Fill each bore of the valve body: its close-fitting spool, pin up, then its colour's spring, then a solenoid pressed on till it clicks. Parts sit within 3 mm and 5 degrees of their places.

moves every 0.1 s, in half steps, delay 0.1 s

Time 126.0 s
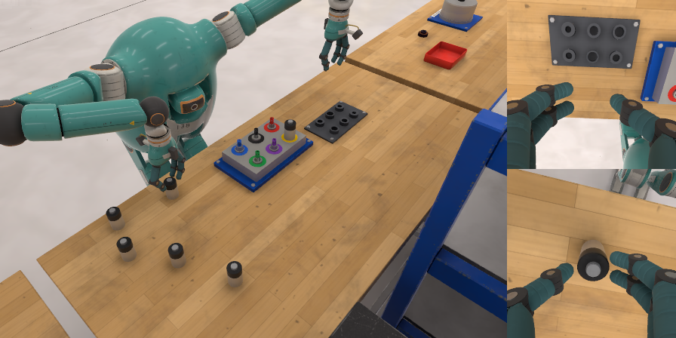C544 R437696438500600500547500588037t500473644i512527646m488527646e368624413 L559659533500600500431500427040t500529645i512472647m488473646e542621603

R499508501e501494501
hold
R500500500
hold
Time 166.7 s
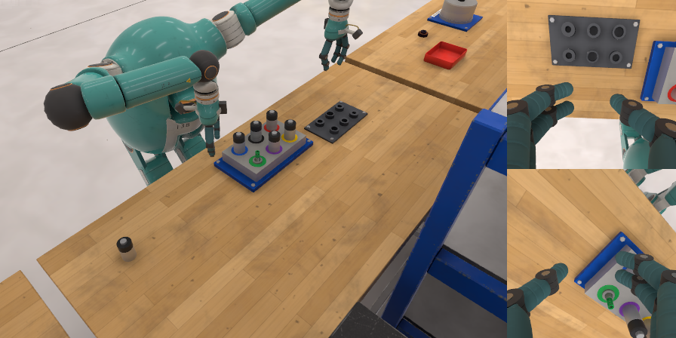C544 R467672449500600502497498600052t500465645i512534646m488534647e401616413 L559659533500600500431500427040t500529645i512472647m488473646e542620604

R436518420e407520494
R438518418e411516501
R438518418497500500500
R435518418
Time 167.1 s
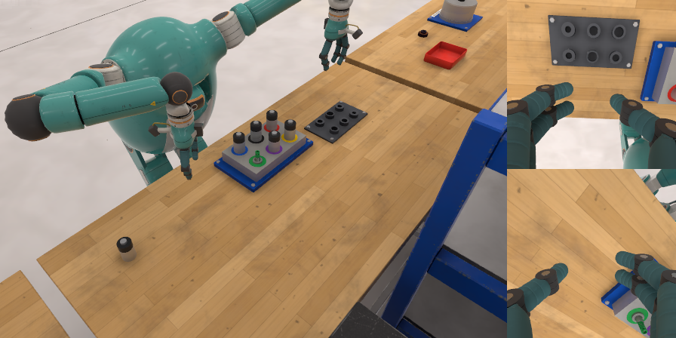C544 R453676432500600502497498600052t500465645i512534646m488534647e381620411 L559659533500600500431500427040t500529645i512472647m488473646e542620604

R436518420
R436518420
R438518418
R437518417
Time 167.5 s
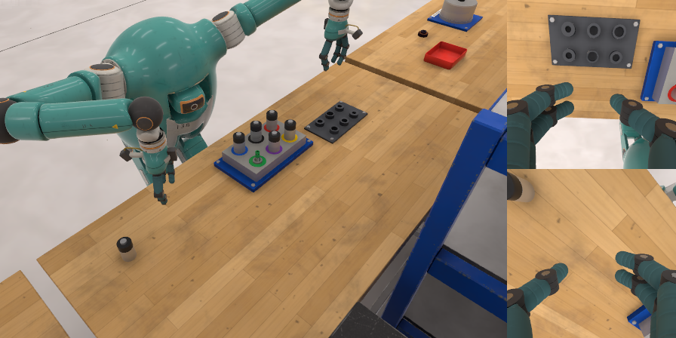C544 R438680414500600501497499600052t500465645i512534646m488534647e364624414 L559659533500600500431500427040t500529645i512472647m488473646e542620604

R437518417
R436518420497500500500
R443516427
R454514442
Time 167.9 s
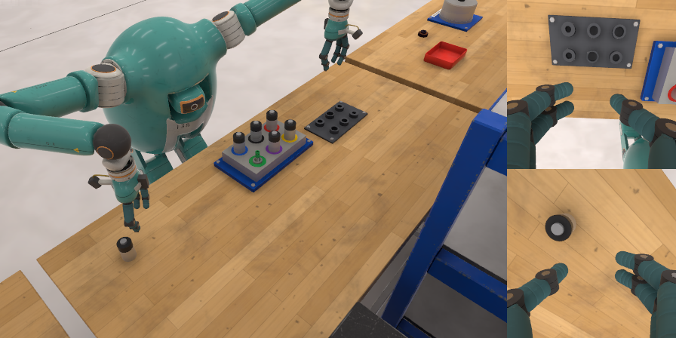C544 R424684396500600501497499600052t500465645i512534646m488534647e353626419 L559659533500600500431500427040t500529645i512472647m488473646e542620604

R469510461
R484504480
hold
hold
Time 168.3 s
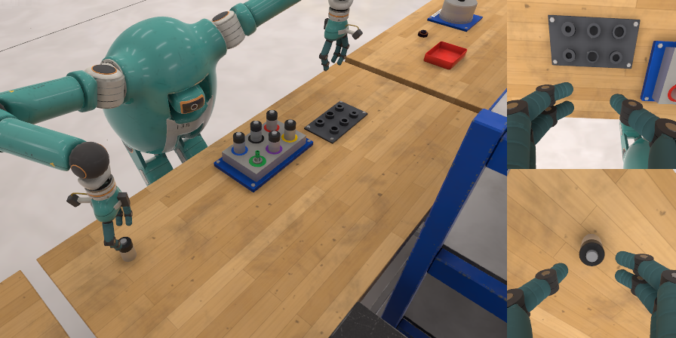C544 R417686387500600501497499600052t500465645i512534646m488534647e350627420 L559659533500600500431500427040t500529645i512472647m488473646e542620604

hold
hold
R500520500t500504500i500496500m500495499
R500540500t500505500
R500546500t500505500i500496501m500495500
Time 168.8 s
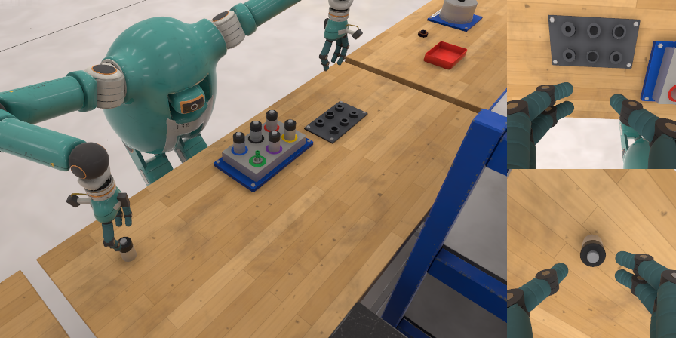C544 R417688387500600500497500600050t500466645i512533646m488533647e350627420 L559659533500600500431500427040t500529645i512472647m488473646e542620603

R500542500t500504499i500498500m500497500
R501532501t500514496i500490498m500489498
R500520503t500504499i500496499m500497499
R500508500t500497501i500500501m500502500
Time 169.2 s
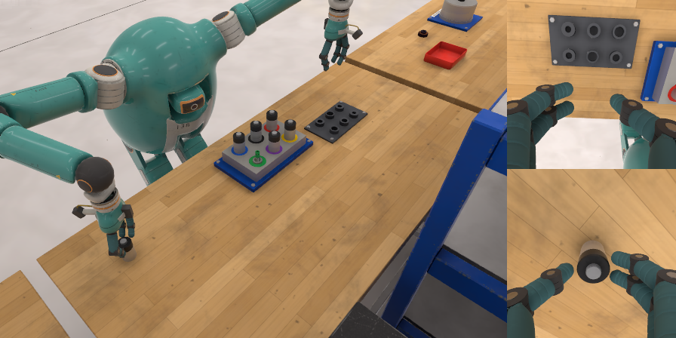C544 R417697387500600500497500600036t500474644i512528646m488526646e351628420 L559659533500600500431500427040t500529645i512472647m488473646e542620603

Rt500493502i500503501m500505501
Rm500503501
hold
Rt500504500i500496500m500496500
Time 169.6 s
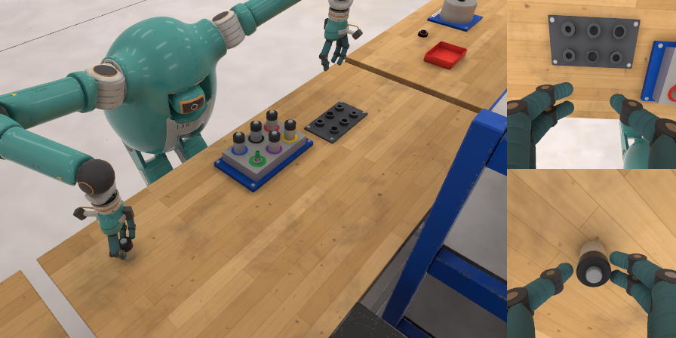C544 R417698387500600500497500600041t500470645i512528646m488528646e351628420 L559659533500600500431500427040t500529645i512472647m488473646e542620603

hold
Rt500505500i500495500m500495500
Rt500505500i500495500m500496500
Rt500505500i500501500m500496500
Rt500499500m500499500
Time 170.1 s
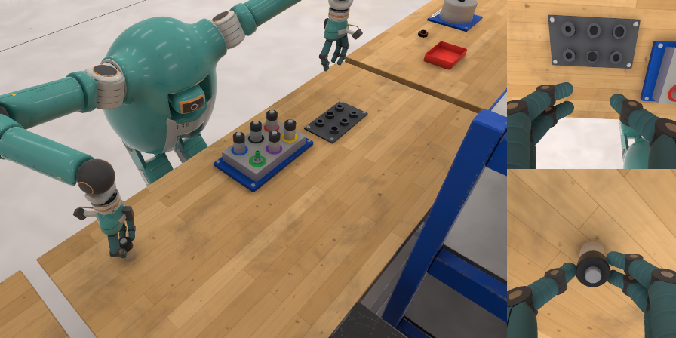C544 R417698387500600500497500600030t500476646i512524647m488523647e351628420 L559659533500600500431500427040t500529645i512472647m488473646e542620603

Rt500514495i500488497m500489497
Rt500528487i500476492m500478492
R501498501t500528487i500477492
R508492509t500528487i500478492m500478492
R521482519
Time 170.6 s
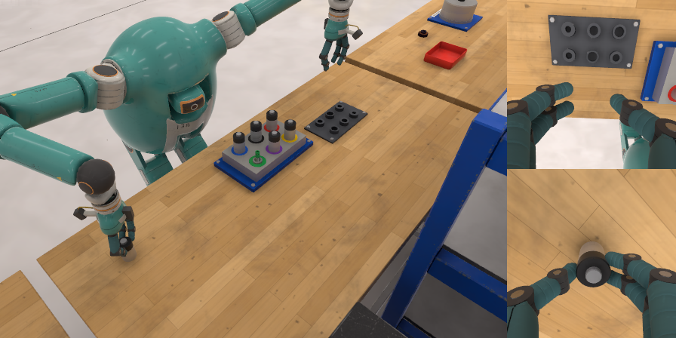C544 R417698387500600500497500600026t500478645i512522646m488521646e351628420 L559659533500600500431500427040t500529645i512472647m488473646e542620603

R544476538
R566474559t500529486i500476491m500477491e536492483
R575474569t500532483i500473489m500474489e550490478
R579472571t500535480i500470487m500471487e557490477
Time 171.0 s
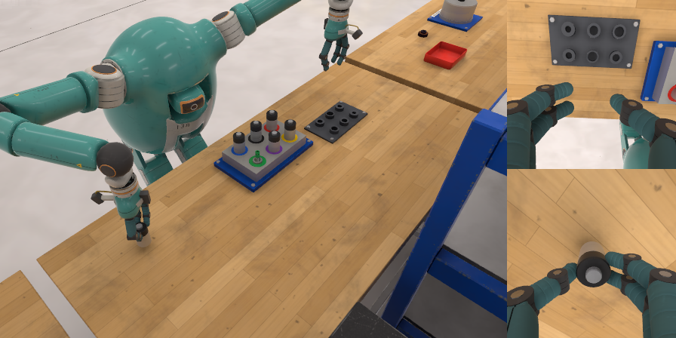C544 R428693397500600500497500600026t500479645i512522646m488521646e355628417 L559659533500600500431500427040t500529645i512472647m488473646e542620603

R578474572t500537479i500469486m500470486
R578474572
R579474571
R579474571
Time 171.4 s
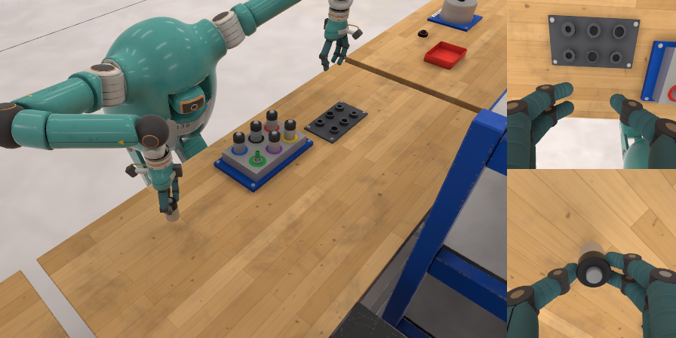C544 R445687412500600500497500600026t500479644i512522646m488521646e368626412 L559659533500600500431500427040t500529645i512472647m488473646e542621603

R579474571e590482491
R579474571
R578474572
R578474572
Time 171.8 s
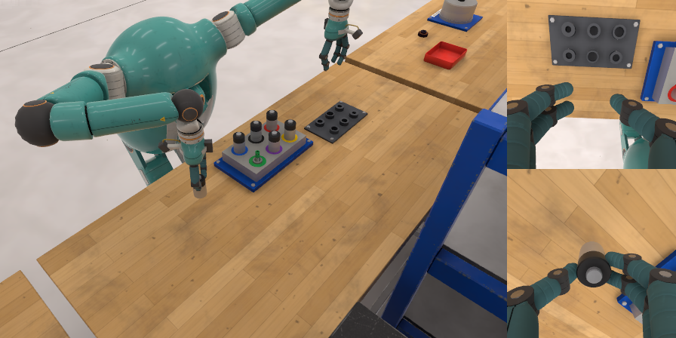C544 R462682428500600500497500600026t500479644i512522646m488521646e388623410 L559659533500600500431500427040t500529645i512472647m488473646e542620603

R579474571e598478518
R579474571
R579474571
R579476571
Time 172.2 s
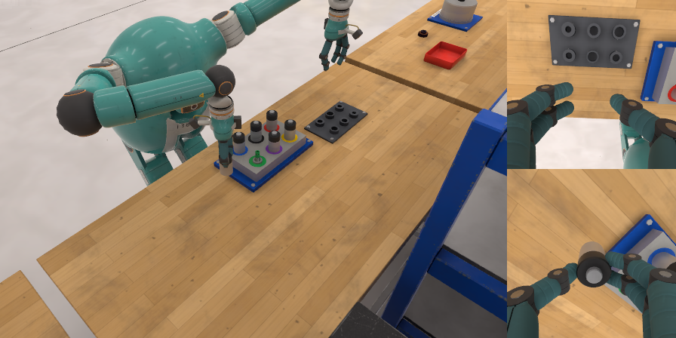C544 R480676443500600500497500600026t500479644i512522646m488521646e409619413 L559659533500600500431500427040t500529645i512472646m488473646e542620604

R579476571e589484543
R573484566e583484548
R556494552
R537502534
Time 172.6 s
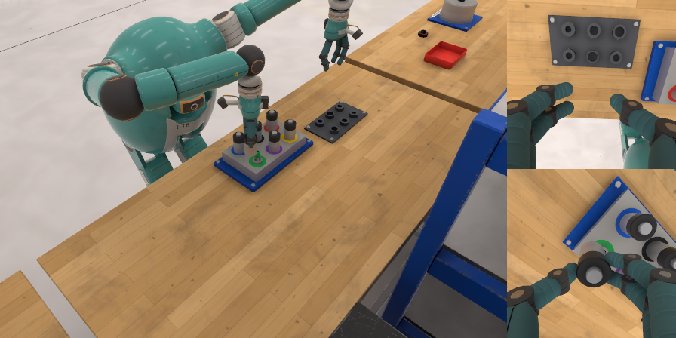C544 R496672458500600500497500600026t500479644i512522646m488521646e429616422 L559659533500600500431500427040t500529645i512472647m488473646e542620603

R518502516
hold
R500500500
hold
R500502500
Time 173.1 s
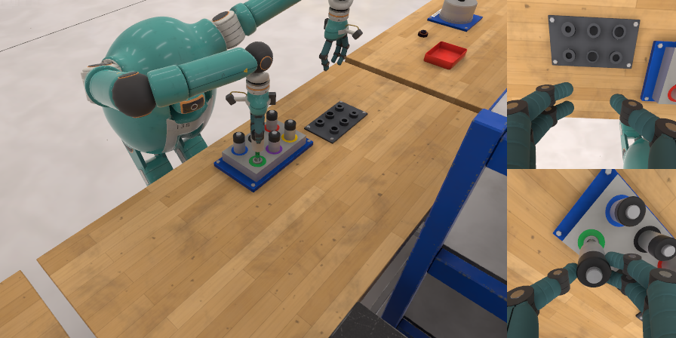C544 R500673461500600500497500600026t500479644i512522646m488521646e434616425 L559659533500600500431500427040t500529645i512472647m488473646e542620603

R497510497503500500500
R496518496506500500500
R497530497
R499536499
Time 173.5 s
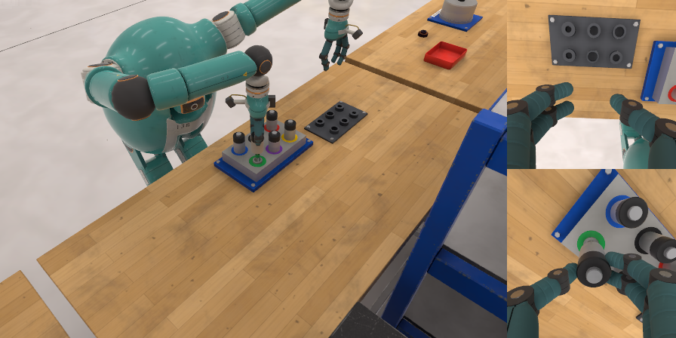C544 R499675460500600502497498600026t500479644i512522646m488521646e434618424 L559659533500600500431500427040t500529645i512472647m488473646e542620604

R500536500t500536480m500469485
R501530501
R500522500
R500516500e501500499
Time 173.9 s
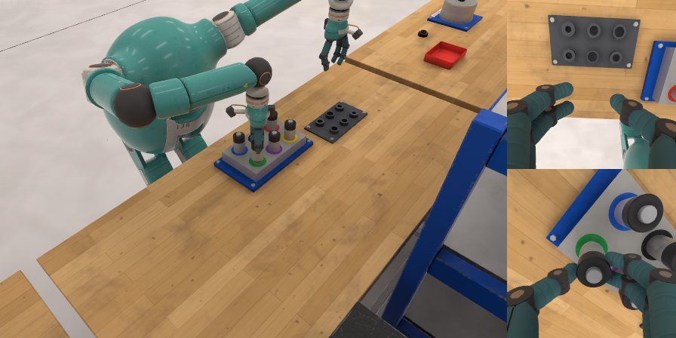C544 R499682460500600503497497600026t500479644i512522646m488521646e434622423 L559659533500600500431500427040t500529645i512472647m488473646e542620604

R500514500
R500514500
R500516500
R499522499
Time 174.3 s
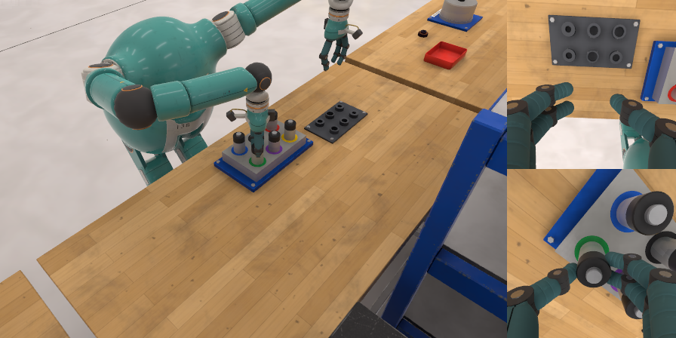C544 R499685460501600502497498600025t500479644i512522646m488521646e434623422 L559659533500600500431500427040t500529645i512472647m488473646e542620603

R497528500
R497532500t500536479m500470487
R499532499
hold
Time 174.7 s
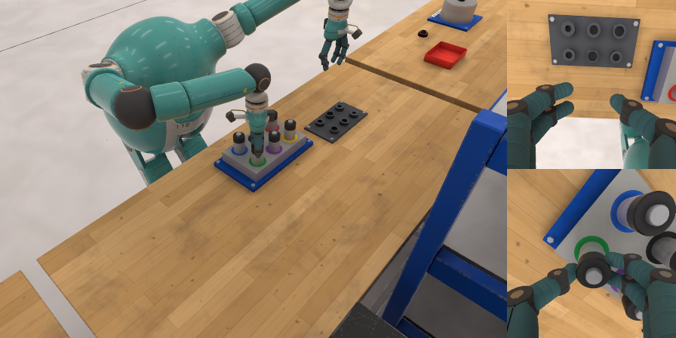C544 R499686460501600502497498600025t500479644i512522646m488521646e434623422 L559659533500600500431500427040t500529645i512472647m488473646e542620603

hold
R499518499
R500508500
R500502500
R500496500
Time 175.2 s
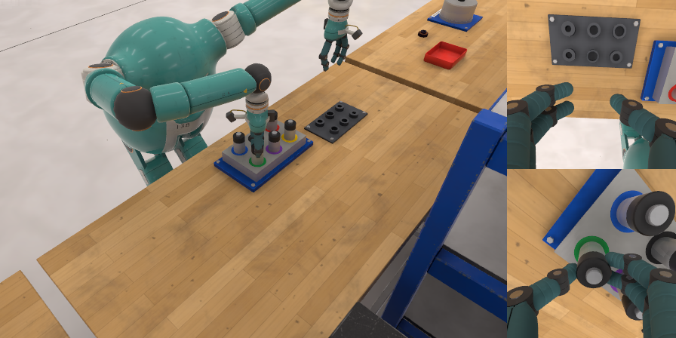C544 R499685460501600503497497600025t500479644i512522646m488521646e434623422 L559659533500600500431500427040t500529645i512472647m488473646e542621603

R500496500
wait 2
R500500500t500520492i500483495m500484495
Rt500500499i500499500m500499500
R500502500t500499500i500501500m500501500
Rt500498500i500502500m500502500
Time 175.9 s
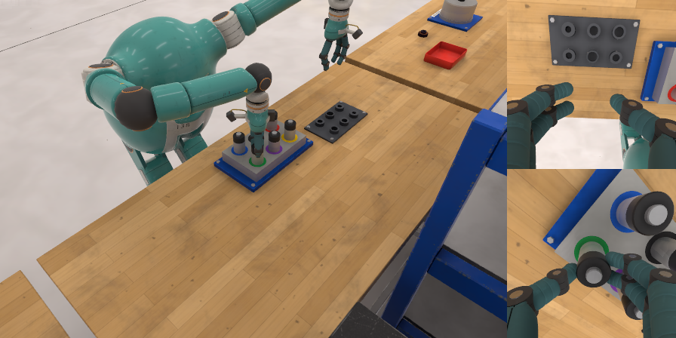C544 R499685460500600503497497600029t500477644i512523646m488522647e434623422 L559659533500600500431500427040t500529645i512472647m488473646e542620604

R499502499t500498500i500503500m500503500
Rt500492501i500508500m500509500
Rt500489501i500509500m500511500
R500498500t500492501m500508500
R500482500
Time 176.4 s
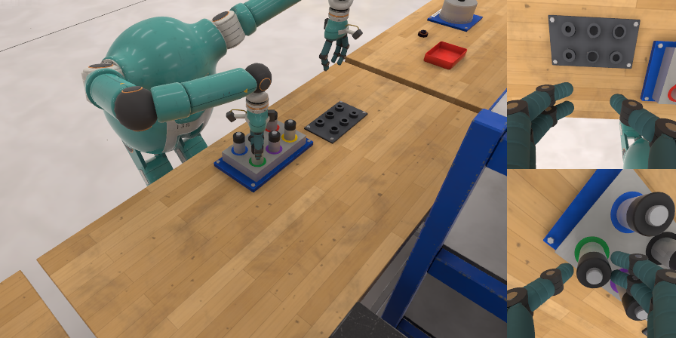C544 R499685460500600503497497600044t500469645i512531647m488530647e434623422 L559659533500600500431500427040t500529645i512472647m488473646e542620603

R497464497
R484442485t500499500e475470496
R464430470e454462488
R444438451e436470478
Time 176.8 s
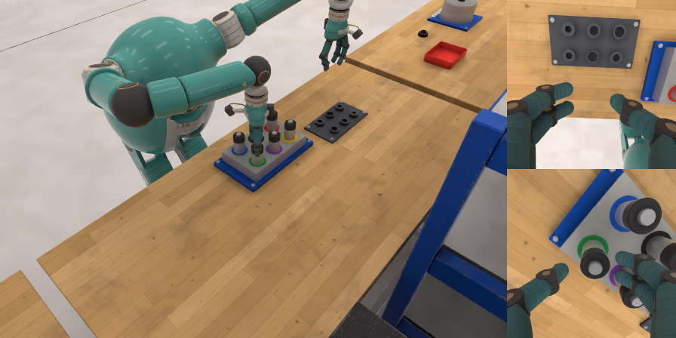C544 R498678459500600503497497600051t500466645i512534647m488534647e432620422 L559659533500600500431500427040t500529645i512472647m488473646e542620604

R427458439e419484469
R420470432
R418482432499500501500
R418488432
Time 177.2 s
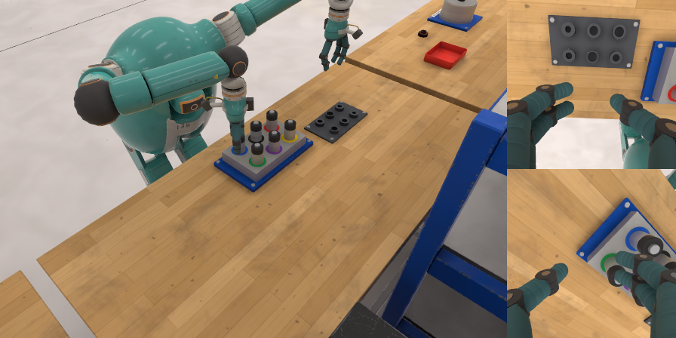C544 R483667447501600503497497600052t500465645i512534647m488534647e415615416 L559659533500600500431500427040t500529645i512472647m488473646e542620603

R419486431499500501500e404504482
R418488429e401500491
R418488432
R418488432499500501500
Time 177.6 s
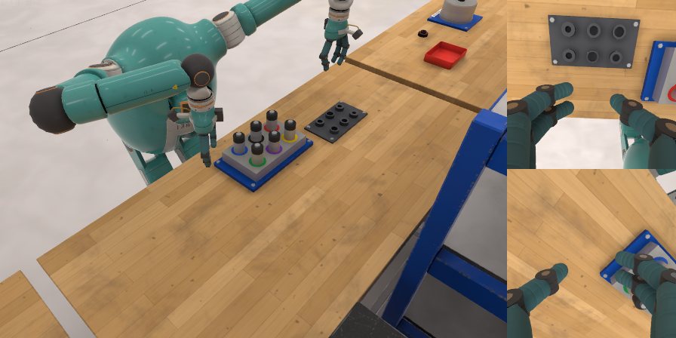C544 R465665432501600502497498600052t500465645i512534647m488534647e394616412 L559659533500600500431500427040t500529645i512472647m488473646e542621603

R418486429
R418486429
R419488431497500500500
R422488433
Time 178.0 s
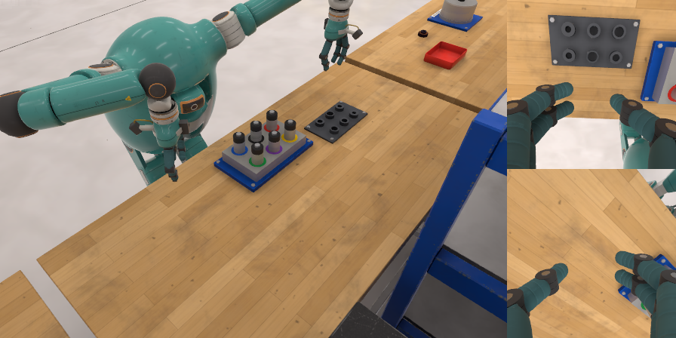C544 R447662417500600502497498600052t500465645i512534647m488534647e374619413 L559659533500600500431500427040t500529645i512472647m488473646e542621603

R424488436
R440490450499500501500
R459494465
R481498482
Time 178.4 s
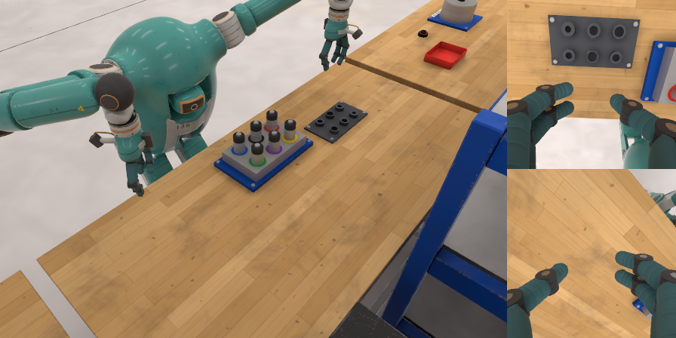C544 R431659404501600501497499600052t500465645i512534647m488534647e360622417 L559659533500600500431500427040t500529645i512472647m488473646e542621603

hold
R500500500
hold
hold
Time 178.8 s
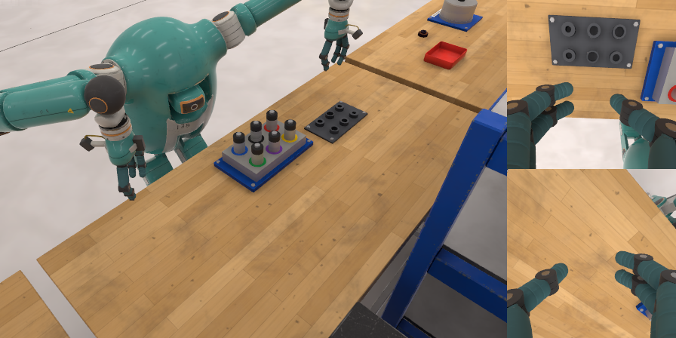C544 R428659402500600500497500600052t500465645i512534647m488534647e358622417 L559659533500600500431500427040t500529645i512472647m488473646e542621603

hold
hold
hold
hold
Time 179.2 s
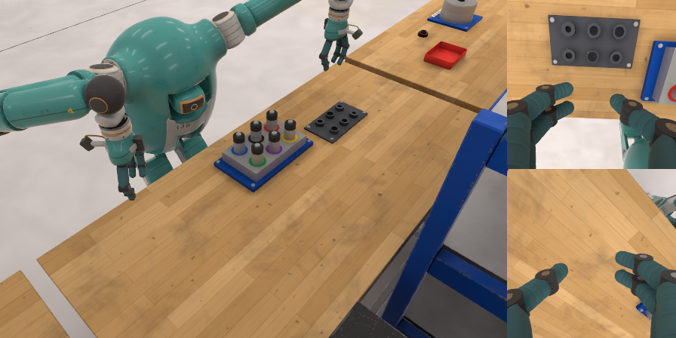C544 R428659402500600500497500600052t500465645i512534647m488534647e359622417 L559659533500600500431500427040t500529645i512472647m488473646e542621603

hold
hold
hold
hold
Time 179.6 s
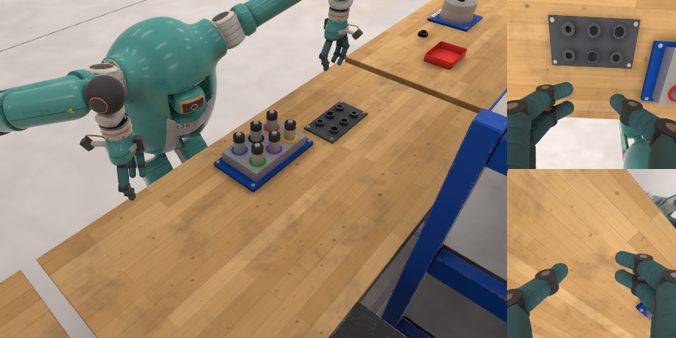C544 R428659402500600500497500600052t500465645i512534647m488534647e359622417 L559659533500600500431500427040t500529645i512472647m488473646e542621603

done
